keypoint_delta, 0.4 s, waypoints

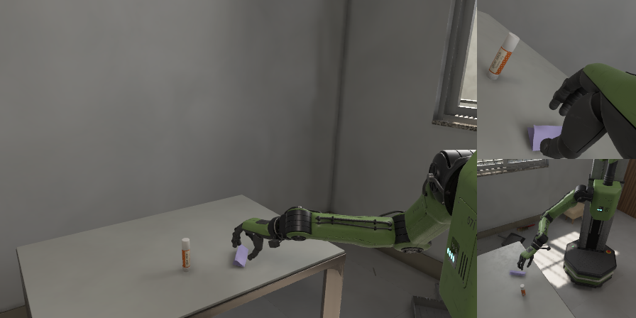R 25 569 1015, -30 91 27, -67 -41 62, 42, tips 15 18 125, 24 75 126, 6 76 125, -10 40 66. Camera 1101, 0 27 96, 100 -1 0

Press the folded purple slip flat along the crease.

R501504507493498502505505493t500506500i499496499m500496499r500500499
